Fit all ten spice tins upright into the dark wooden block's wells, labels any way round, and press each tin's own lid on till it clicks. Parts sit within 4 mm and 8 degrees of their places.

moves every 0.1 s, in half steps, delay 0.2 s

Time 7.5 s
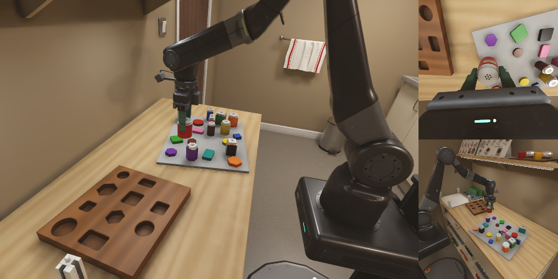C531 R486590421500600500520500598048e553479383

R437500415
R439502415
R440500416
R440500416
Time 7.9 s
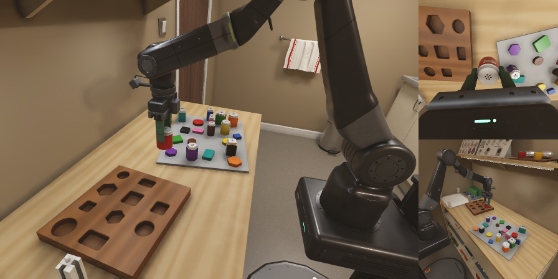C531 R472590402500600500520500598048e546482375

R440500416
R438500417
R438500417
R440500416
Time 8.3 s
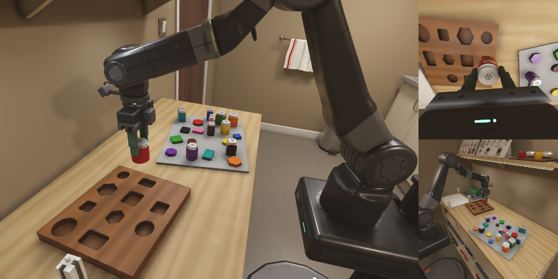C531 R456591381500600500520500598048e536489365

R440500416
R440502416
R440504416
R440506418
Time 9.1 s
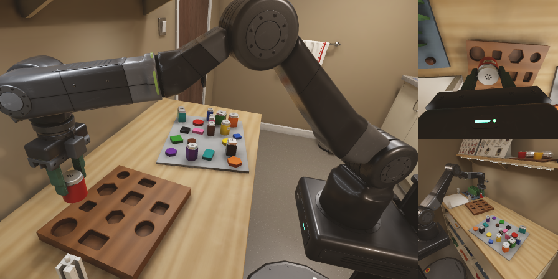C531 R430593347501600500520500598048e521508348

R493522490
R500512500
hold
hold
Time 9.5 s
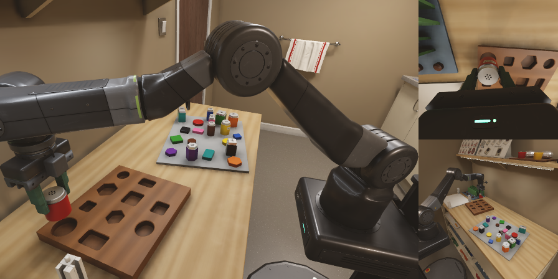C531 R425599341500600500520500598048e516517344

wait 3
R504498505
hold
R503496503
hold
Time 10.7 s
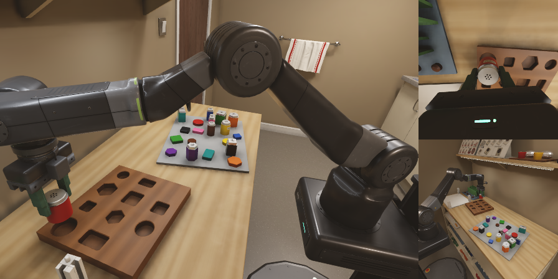C531 R426601341500600500520500598048e515517344

R502536499
R503528501
R504522501
R503518501
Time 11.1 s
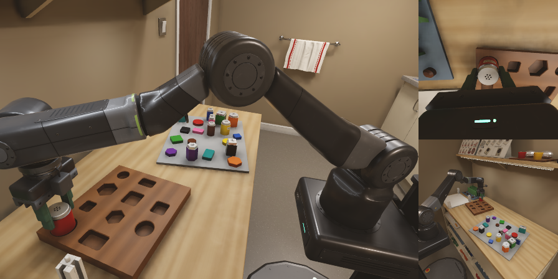C531 R426610340500600500520500598049e513521343

R503508501
hold
R503498501
hold
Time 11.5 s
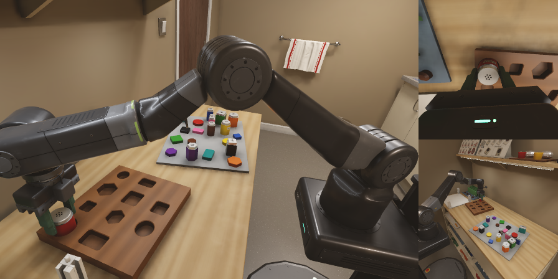C531 R426614340500600500520500598048e513522343

R503498501500500500512
hold
hold
hold
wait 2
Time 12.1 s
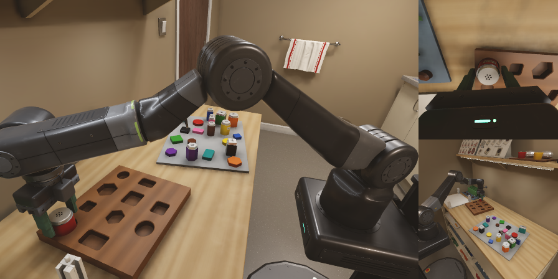C531 R426614340500600500520500598060e513522343

R503476501
R503452503
R509438510
R520438523
R538446547500496500500
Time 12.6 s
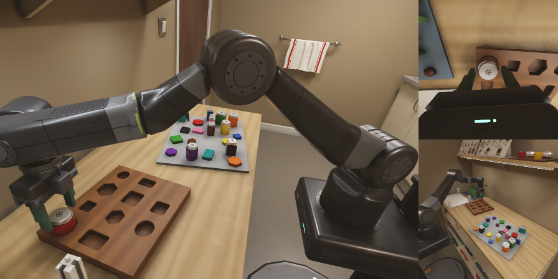C531 R426607340500600500520500598060e514520343

R556462570500494500494
R569478583500496500500
R572488586500496500500
R572494586500494500500
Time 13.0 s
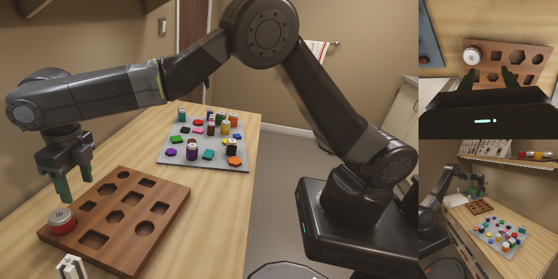C531 R435597352500600500518500598060e521507349

R572496586500494500500
R572498586500494500500
R572498586
R572498586502496499500
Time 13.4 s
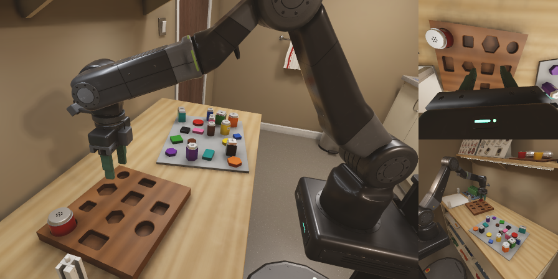C531 R451596371499600500513501599054e531494359

R572498586502494499500
R572498586499494498500
R572496586499494498500
R571498584502494499500
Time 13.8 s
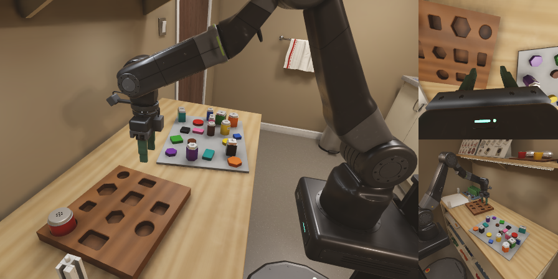C531 R466596390499600500509500600054e539486368

R571500584502496499500
R571502584500496500500
R569504583500494500500
R561512573
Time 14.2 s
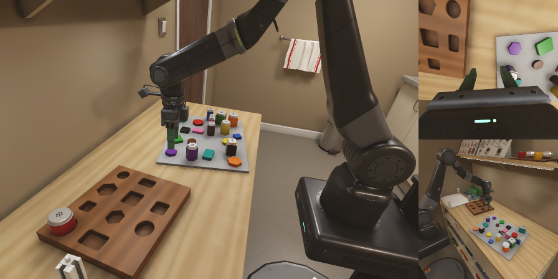C531 R482596409500600500505500600054e547481377

R549520560502496499500
R531526536
R515524514
R504514501
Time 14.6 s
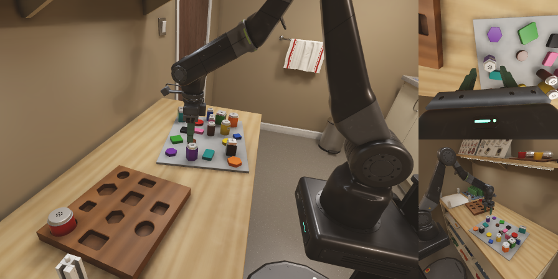C531 R494600424500600500502500600054e552480385

R501504497
hold
hold
hold
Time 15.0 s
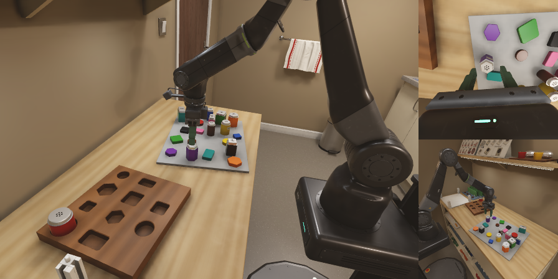C531 R495603425500600500502500600054e550481386

hold
R501498496
hold
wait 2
R503514497
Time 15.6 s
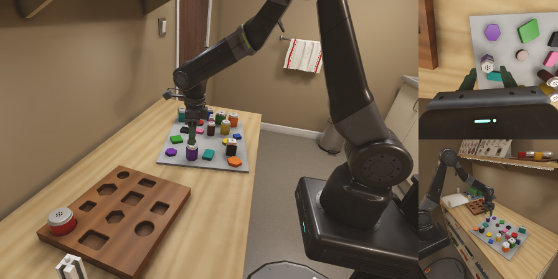C531 R495603425500600500502500600054e550481386

R504528494
R503538497
R503538497
R502532499
R502522499
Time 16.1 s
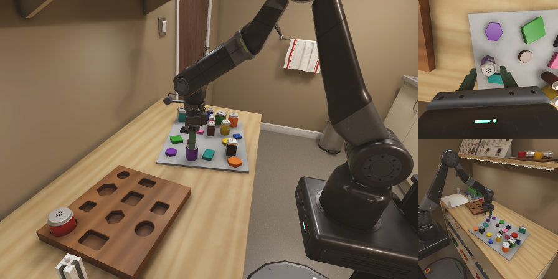C531 R495608424500600500502500600054e547483387

R502512499
hold
hold
R502498499500500500471
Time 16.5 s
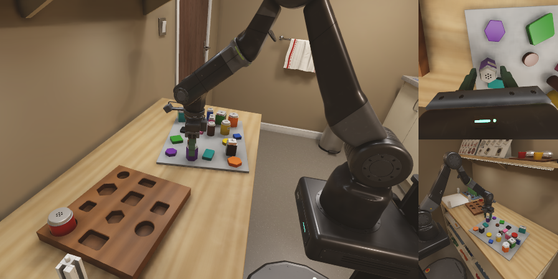C531 R495614424500600500502500600054e544485388

hold
hold
hold
hold
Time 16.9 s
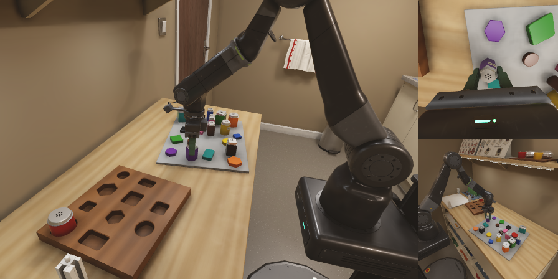C531 R495614424500600500502500600037e544486388

hold
R501478497500500500490
R500456494
R491442478500498500500
R478442457500496500500
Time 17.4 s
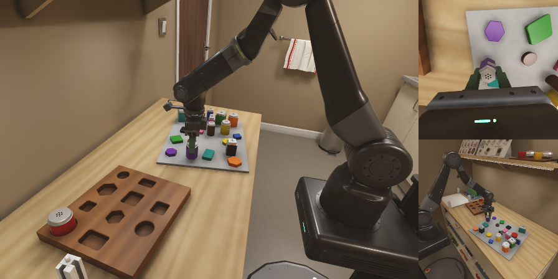C531 R495611424500600500502500600036e545485388

R462452433500496500500
R452464415500494500500
R449474407500494500500
R449480407498494501500
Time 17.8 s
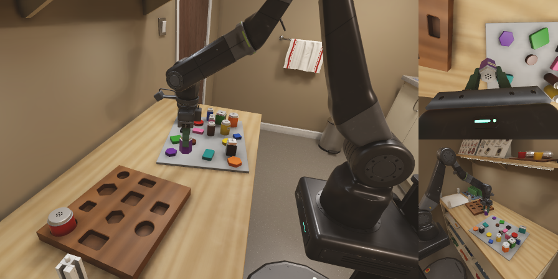C531 R488600413500600500499500600036e550480381

R449484407498494501500
R449486407501494502500
R449486407500492500500
R449486407498492501500
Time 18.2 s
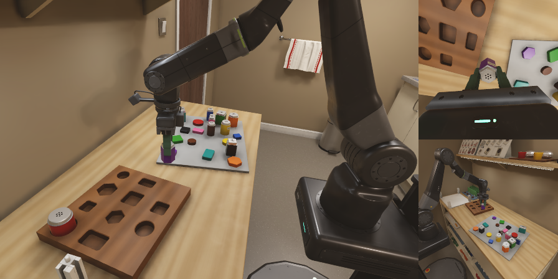C531 R477596392500600500494500600036e547480371

R449486407498494501500
R449486407500494500500
R447488408501494502500
R450494409499494503500
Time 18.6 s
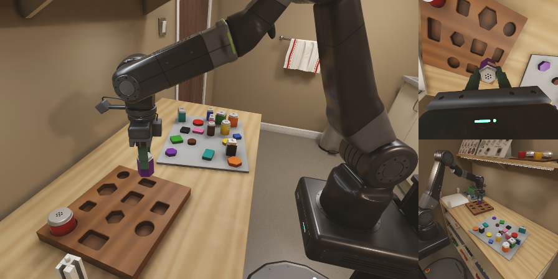C531 R465593371500600500489500599036e543484361

R458502421498494501500
R465512438
R480520464498498501500
R494522487
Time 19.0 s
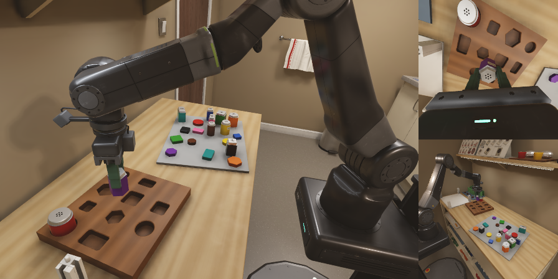C531 R454593352500600500485500599036e537489352

R499512498
hold
hold
hold
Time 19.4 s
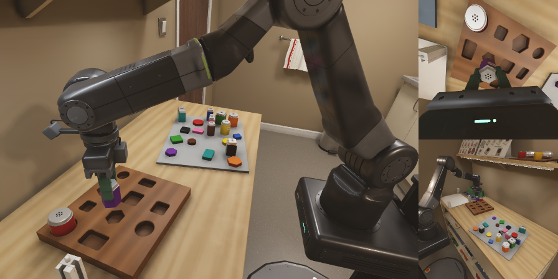C531 R452597349500600500484500599036e533493349

hold
R503498503
hold
R503498503
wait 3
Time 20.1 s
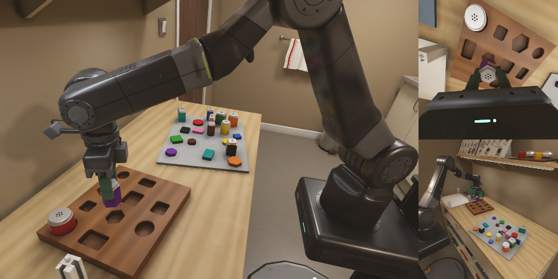C531 R452597349500600500484500599036e533493349

R503516501
R502536499
R502550499
R503552501
R503542501
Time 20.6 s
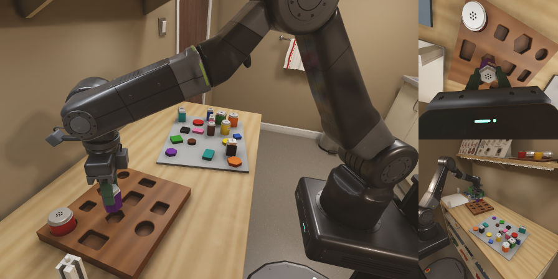C531 R452602349500600500484500599036e532494349

R503532501
R503524501
R503520501
R503510501
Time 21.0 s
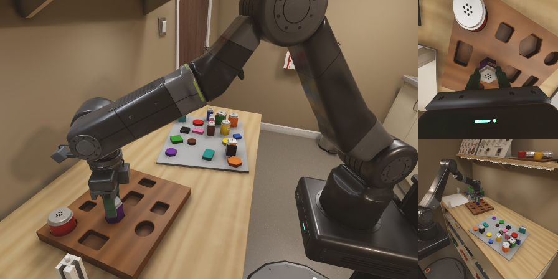C531 R452612349500600500484500599036e528498348

R503502501
hold
hold
R503500501500498500511
hold
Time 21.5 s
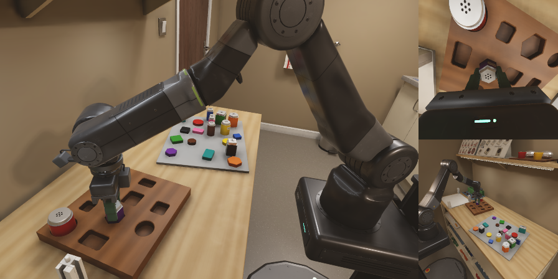C531 R452614349500600500484500599036e527500348

R503500501500500500500
hold
hold
hold
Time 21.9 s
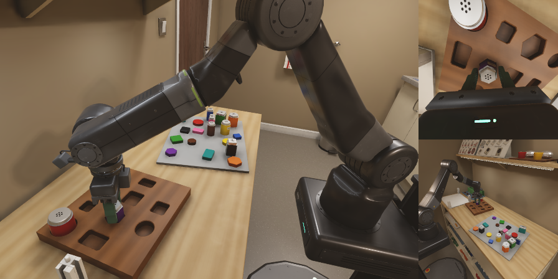C531 R452614349500600500483500599047e527500348

R500476500
R503454501
R509440508
R519438519
R539448542500502500500
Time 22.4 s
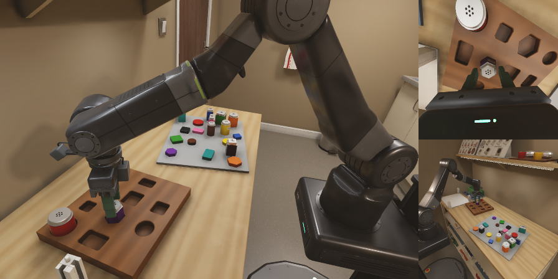C531 R452607349500600500483500599047e529498348

R559462565500504500507
R569476579500506500500
R574488579500506500500
R576494579
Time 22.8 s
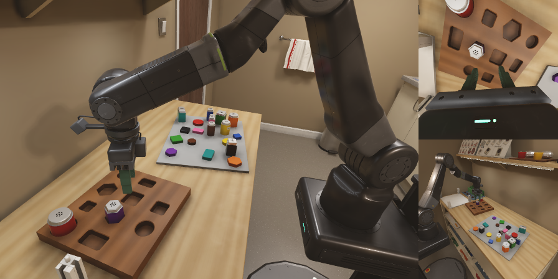C531 R462597360500600500485500599047e537488354

R574496581500504500500
R574498581
R574498581502504499500
R574498579502506499500
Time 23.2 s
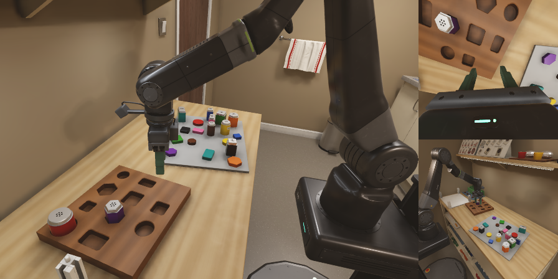C531 R478596378499600499489501599054e548480362

R574498579500506500500
R574498579499504498500
R574498579501504497500
R574498579502504499500
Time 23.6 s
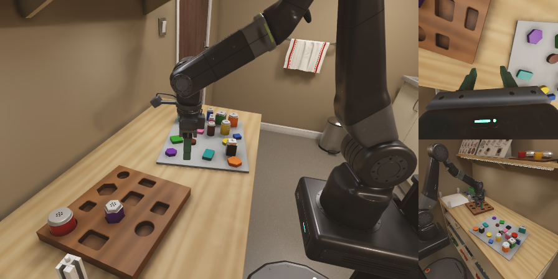C531 R494596396499600499493501600054e556475370

R576498579502504499500
R576498579500504500500
R574500579500504500500
R572502580502506499500
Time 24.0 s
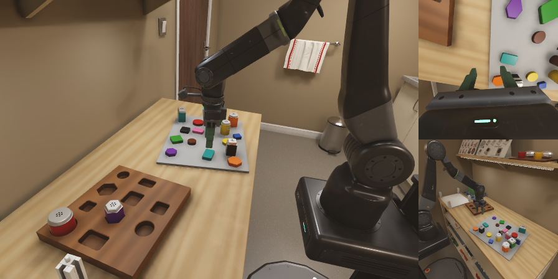C531 R510596414500600500495500600054e564472378

R571506578
R564514568502504499500
R551520553
R529524531
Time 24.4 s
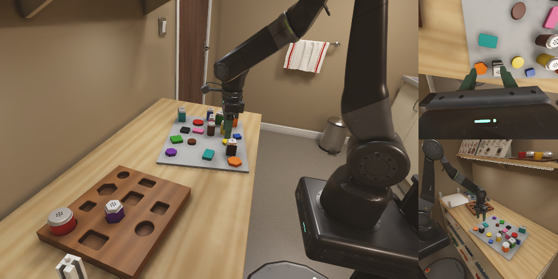C531 R526597431500600500499500600054e570471385

R512524513
R505516503500502500500
hold
hold
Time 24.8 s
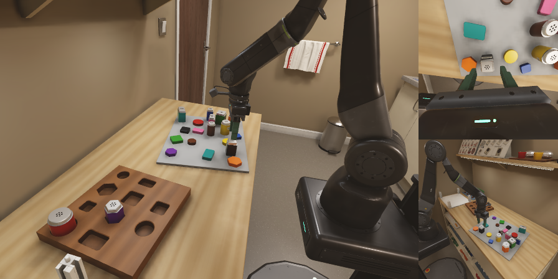C531 R532603437500600500500500600054e569472391

hold
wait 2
R498500494
hold
hold
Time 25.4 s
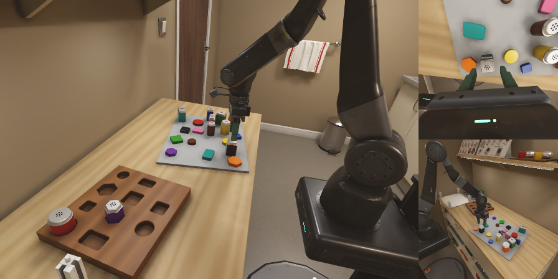C531 R532603437500600500501500600054e569473392

hold
R503512497
R503528495
R501538496500498500500
R501538497
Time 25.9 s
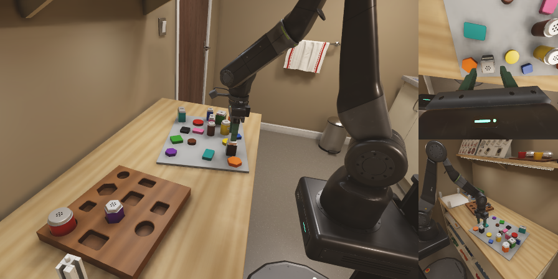C531 R532604436500600500501500600054e568473392

R502532499
R502522499
R501510497
R503502497
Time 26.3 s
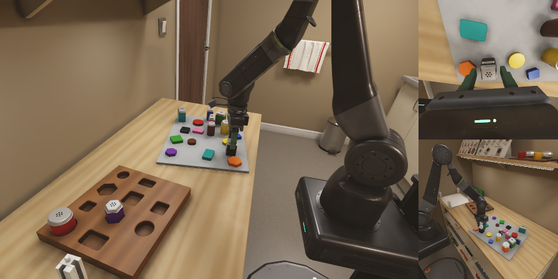C531 R532613436500600499500501600054e562477396

hold
hold
R500498500502500499471
hold
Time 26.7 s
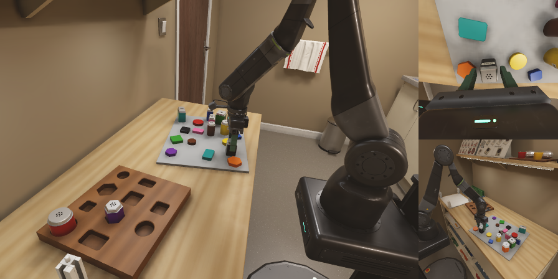C531 R532614436500600500500500600054e562477396

R501500497
hold
hold
hold
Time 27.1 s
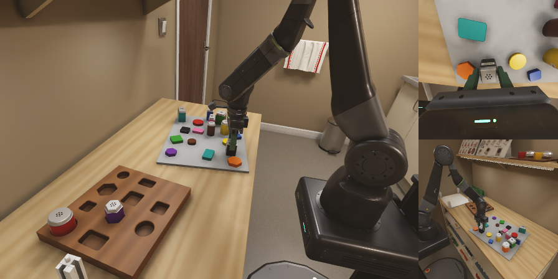C531 R532614436500600500500500600037e561477396

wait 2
R501478497
R499458496
R489446480500502500500
R477442461500506500500
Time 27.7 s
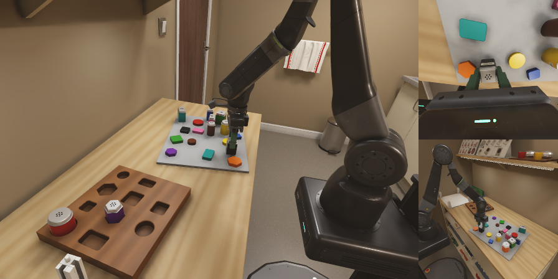C531 R532611436500600500500500600036e563476395

R460450439500508500500
R448464422498510501500
R443476413498510501500
R443482413500510500500
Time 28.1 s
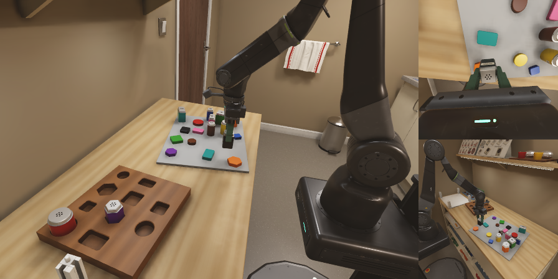C531 R525600426500600500505500600036e569471386

R441486414500512500500
R441488414498512501500
R443488413498512501500
R440488412499510503500
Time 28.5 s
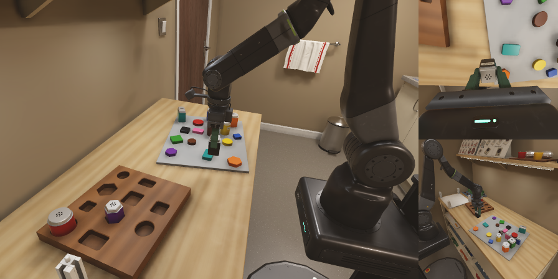C531 R512596407500600501513499599036e567470376

R440488412498510501500
R443488413498512501500
R441488414500512500500
R441488414500510500500
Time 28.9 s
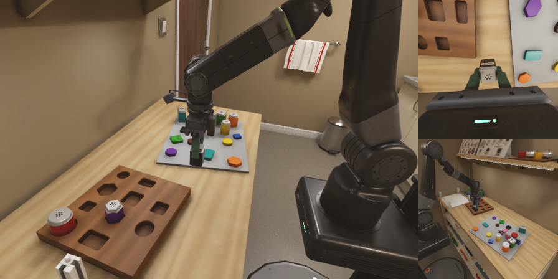C531 R497593385500600500523500597036e562472366

R443492415498510501500
R446498417499512503500
R452506427499510503500
R463512443498508501500
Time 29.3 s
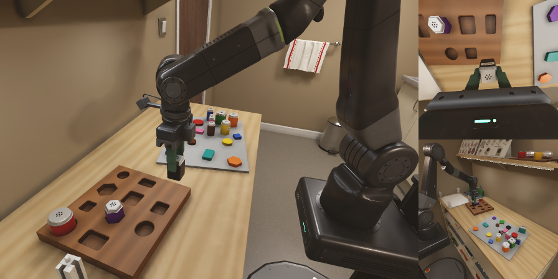C531 R485592369501600500530500595036e557474360

R479518469
R494520489
R501514497
hold
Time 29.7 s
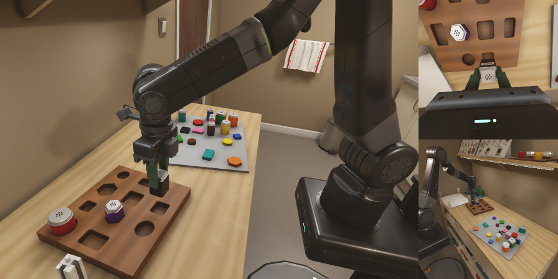C531 R478596358500600500535500594036e550479354

hold
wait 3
R503498503
R504498505
hold
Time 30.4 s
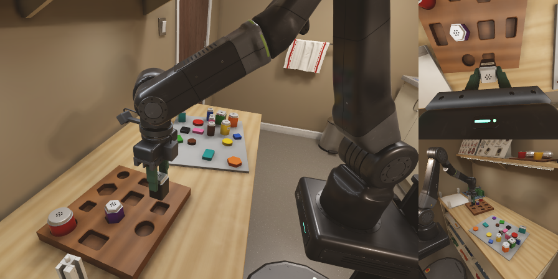C531 R478597358500600500534500594036e550479354

hold
hold
R500516500
R500536500
R502550499
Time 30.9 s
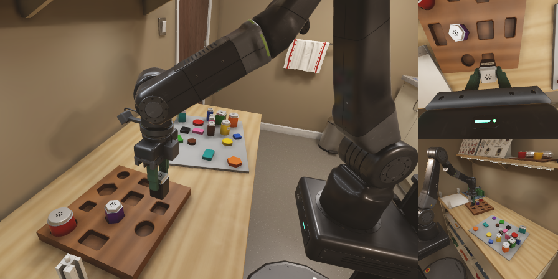C531 R478597358500600500535501594036e550479355

R502552499
R502542499
R503532501
R503524501
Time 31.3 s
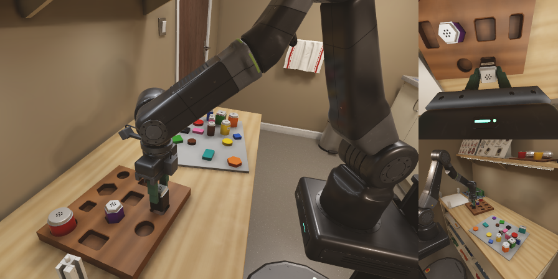C531 R478609358500600500534500594036e543484353

R503520501
R503512501
hold
hold
